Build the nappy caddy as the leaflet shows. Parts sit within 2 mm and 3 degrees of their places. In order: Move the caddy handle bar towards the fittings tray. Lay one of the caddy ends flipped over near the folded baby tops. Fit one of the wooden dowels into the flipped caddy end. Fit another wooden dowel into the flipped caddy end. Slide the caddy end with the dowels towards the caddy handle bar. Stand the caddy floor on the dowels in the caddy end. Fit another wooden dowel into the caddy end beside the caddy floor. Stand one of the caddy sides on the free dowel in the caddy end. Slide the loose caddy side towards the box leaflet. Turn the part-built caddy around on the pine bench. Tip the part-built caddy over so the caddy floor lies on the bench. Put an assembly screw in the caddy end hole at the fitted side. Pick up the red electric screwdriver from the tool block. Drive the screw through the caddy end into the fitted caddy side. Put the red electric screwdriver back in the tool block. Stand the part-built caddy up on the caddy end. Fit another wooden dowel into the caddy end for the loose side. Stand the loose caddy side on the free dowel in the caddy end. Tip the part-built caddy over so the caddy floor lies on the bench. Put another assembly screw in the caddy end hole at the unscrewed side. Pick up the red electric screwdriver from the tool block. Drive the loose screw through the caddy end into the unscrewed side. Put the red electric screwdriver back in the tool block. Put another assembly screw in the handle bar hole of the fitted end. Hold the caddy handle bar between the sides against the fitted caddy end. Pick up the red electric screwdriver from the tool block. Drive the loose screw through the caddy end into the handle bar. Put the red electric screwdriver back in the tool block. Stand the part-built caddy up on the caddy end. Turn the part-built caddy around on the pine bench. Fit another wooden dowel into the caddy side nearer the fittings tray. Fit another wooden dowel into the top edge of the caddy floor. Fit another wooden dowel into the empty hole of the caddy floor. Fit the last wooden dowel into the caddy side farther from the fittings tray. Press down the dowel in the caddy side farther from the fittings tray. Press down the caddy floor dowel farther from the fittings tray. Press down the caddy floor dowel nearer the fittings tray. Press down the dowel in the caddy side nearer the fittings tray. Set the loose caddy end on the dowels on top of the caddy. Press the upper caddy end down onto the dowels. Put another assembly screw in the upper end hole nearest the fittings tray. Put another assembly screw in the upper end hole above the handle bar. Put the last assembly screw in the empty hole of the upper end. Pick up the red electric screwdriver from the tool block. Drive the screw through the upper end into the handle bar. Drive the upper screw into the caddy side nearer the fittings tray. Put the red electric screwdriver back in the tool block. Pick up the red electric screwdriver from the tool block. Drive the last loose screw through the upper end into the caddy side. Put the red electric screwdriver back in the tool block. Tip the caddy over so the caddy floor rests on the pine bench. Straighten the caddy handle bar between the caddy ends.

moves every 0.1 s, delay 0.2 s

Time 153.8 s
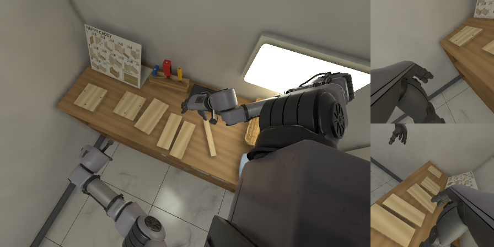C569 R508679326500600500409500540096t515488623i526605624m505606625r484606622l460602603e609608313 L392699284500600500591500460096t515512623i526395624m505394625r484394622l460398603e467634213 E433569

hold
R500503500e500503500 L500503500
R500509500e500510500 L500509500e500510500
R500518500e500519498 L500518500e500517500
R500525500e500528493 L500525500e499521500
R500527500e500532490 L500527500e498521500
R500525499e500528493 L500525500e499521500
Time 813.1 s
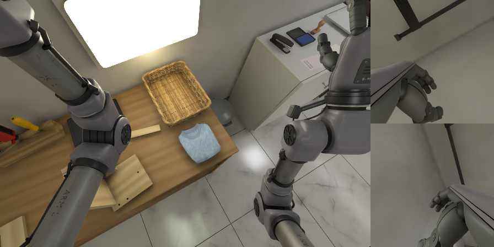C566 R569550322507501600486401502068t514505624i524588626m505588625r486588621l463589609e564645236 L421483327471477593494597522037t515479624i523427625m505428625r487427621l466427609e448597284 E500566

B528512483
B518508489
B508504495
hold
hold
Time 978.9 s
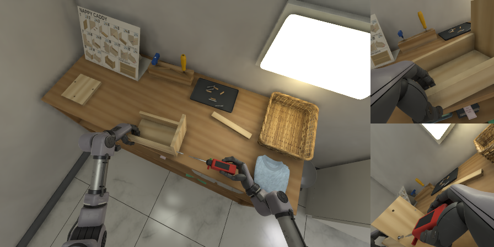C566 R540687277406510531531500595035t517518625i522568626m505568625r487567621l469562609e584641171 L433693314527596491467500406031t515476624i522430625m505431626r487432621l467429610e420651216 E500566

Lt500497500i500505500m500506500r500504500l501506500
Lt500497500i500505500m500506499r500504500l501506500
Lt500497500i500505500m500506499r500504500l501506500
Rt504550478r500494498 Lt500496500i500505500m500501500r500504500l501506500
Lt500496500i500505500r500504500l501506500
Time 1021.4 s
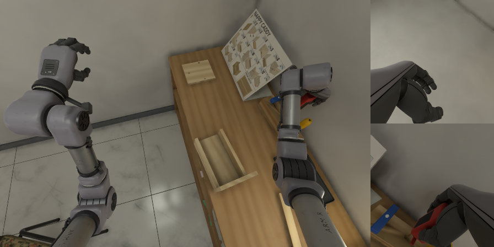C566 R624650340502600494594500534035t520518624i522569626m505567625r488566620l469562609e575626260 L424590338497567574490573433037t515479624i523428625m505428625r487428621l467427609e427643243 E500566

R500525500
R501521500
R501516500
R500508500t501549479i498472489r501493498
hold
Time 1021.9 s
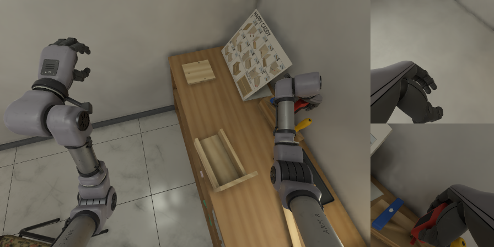C566 R624662340502600494594500534035t520518624i522569626m505567625r488566620l469562609e574628258 L424590338497567574490573433037t515479624i523428625m505428625r487428621l467427609e427643243 E500566

hold
hold
R501499501t501527493i499486496m500492497r500496499
Rt501500500i500500501m500499500r500499500
Ri500501500m500501500r500501500l500501500
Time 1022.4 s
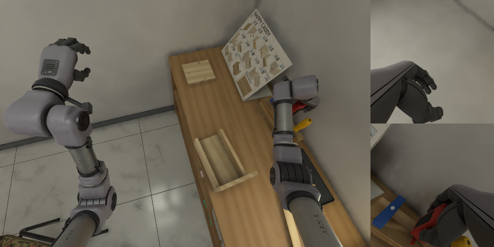C566 R624664340502600494594500534035t519518624i522569626m505568625r487566620l469562609e574628257 L424590338497567574490573433037t515479624i523428625m505428625r487428621l467427609e427643243 E500566

R500499500t500500499
Rt499501499i500501499m500501499r500502500l500502500
Rt499500500m500501500l500502500
Rt499497500i500504500m500505500r500505500l499505500
Rt498497500i501507499m500508500r499509501l498511500
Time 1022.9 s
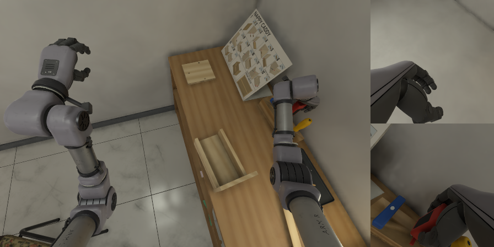C566 R624664340502600494594500534040t519515624i523571626m505570625r487568620l468564609e574628257 L424590338497567574490573433037t515479624i523428625m505428625r487428621l467427609e427643243 E500566

Rt497497500i501508500m500510500r499512501l497513500
Rt497496500i501509500m500510500r499513501l497514500
Rt498494500i501509500m500511500r499513500l497513500
Rt499493500i501509500m500509500r499511500l498511500
Rt499495500r499506500
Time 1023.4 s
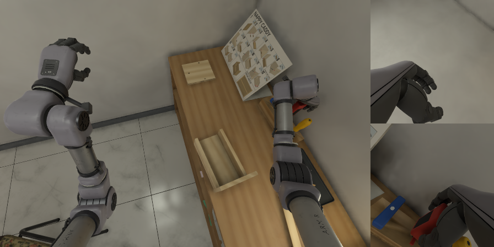C566 R624664340502600494594500534058t516510624i524582626m505583626r486584622l465582609e574628257 L424590338497567574490573433037t515479624i523428625m505428625r487428621l467427609e427643243 E500566

Ri500503500m500502500r500501500
Rr500498500
hold
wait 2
R500484500
R500468500501501500500
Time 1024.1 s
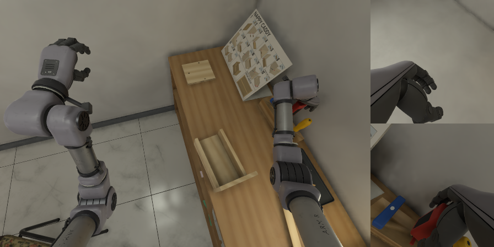C566 R624664340502600494594500534069t515505624i524588626m505589625r485589622l463588609e574628257 L424590338497567574490573433037t515479624i523428625m505428625r487428621l467427609e427643243 E500566

R500456501
R500455500500500500500
R500463500
R500473500
R500486500
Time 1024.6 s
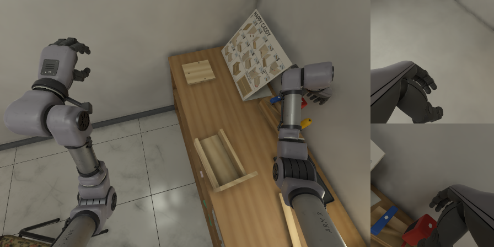C566 R624645340502600495594500534069t515505624i524588626m505589625r485588622l463588609e576624261 L424590339497567574490573433037t515479624i523428625m505428625r487428621l467427609e427643243 E500566

R500494500
hold
hold
R499499490500499500500
R498498479
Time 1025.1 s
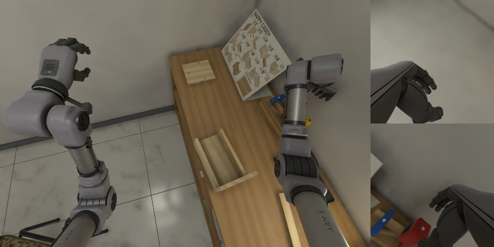C566 R624641340502600495594500534069t515505624i524588626m505589625r485588622l463588609e576623262 L424590338497567574490573433037t515479624i523428625m505428625r487428621l467427609e427643243 E500566

R497499469500497500500
R497500464500496500500
R496502460500495500500
R496505457500495501500
R495508455500495501500
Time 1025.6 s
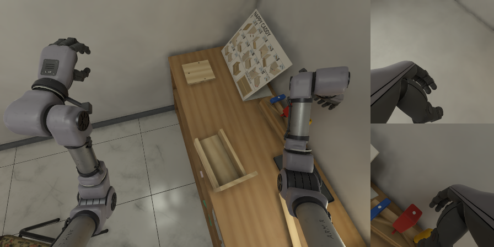C566 R623641325503600496592499539069t515505624i524588626m505589625r485588622l463588609e582633248 L424590339498567574490573433037t515479624i523428625m505428625r487428621l467427609e427643243 E500566

R495510453500495501500
R495515453500494501500
R495519455500493501500
R494523457501493501500
R494527461501493501500
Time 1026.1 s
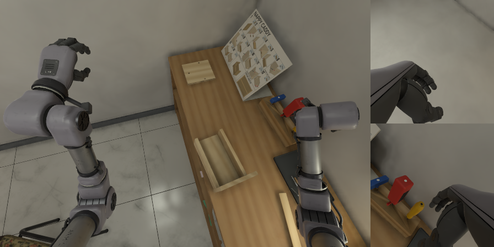C566 R620647302503600497588499548069t515505624i524588626m505589625r485588622l463588609e595639220 L424590339498567574490573433037t515479624i523428625m505428625r487428621l467427609e427643243 E500566

R494533465501493502500
R493540467500492502500
R492550470501492501500
R492558474501491501500
R492559481501492501500
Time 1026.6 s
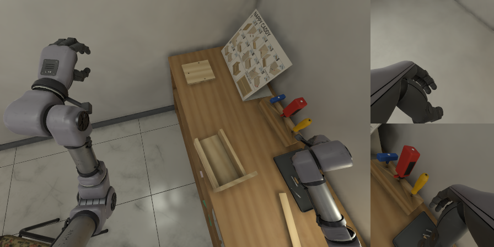C566 R616665284502600499581499559069t515505624i524588626m505589625r486588622l463588609e604634189 L424590338498567574490573433037t515479624i523428625m505428625r487428621l467427609e426643243 E500566

R495554488501493501500
R496544495501495501500
R497532498
R498517500500498500500
hold
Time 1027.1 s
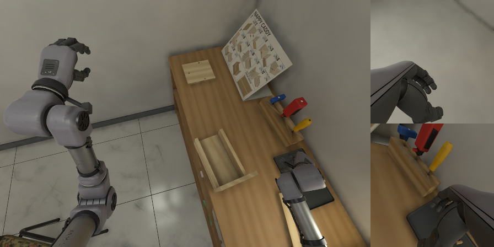C566 R613690278500600500574500568069t515505624i524588626m505589625r486588622l463588609e593640179 L424590338497567574490573433037t515479624i523428625m505428625r487428621l467427609e427643243 E500566

hold
hold
B499500499
B490500489
B475501472
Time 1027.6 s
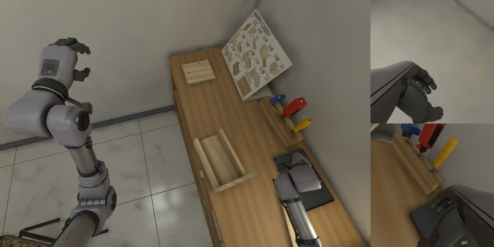C566 R613692278500600500573500568069t515505624i524588626m505589625r486588622l463588609e592640179 L424590339497567574490573433037t515479624i523428625m505428625r487428621l467427609e427643243 E500566

R501501497 B459503454
B449504444
B447504442
B455503451
B470502466
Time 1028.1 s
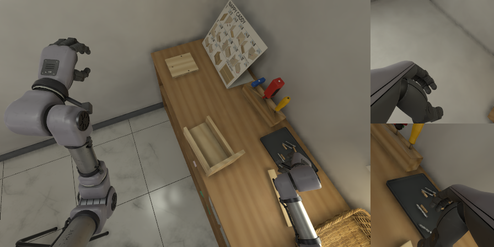C566 R613692278500600500573500568069t515505624i524588626m505589625r486588622l463588609e592640179 L424591338497567574490573433037t515479624i523428625m505428625r487428621l467427609e427643243 E500566

B487501485
hold
hold
hold
hold
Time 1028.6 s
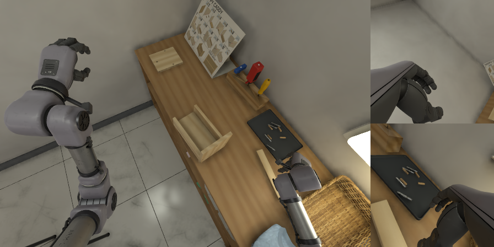C566 R613692279500600500573500568069t515505624i524588626m505589625r486588622l463588609e592641179 L424590339497567574490573433037t515479624i523428625m505428625r487428621l467427609e427643243 E500566

hold
hold
hold
Rt500498500i500503500m500501500r500498500
Rt500493500i501509500m500506500r502480495l502491502
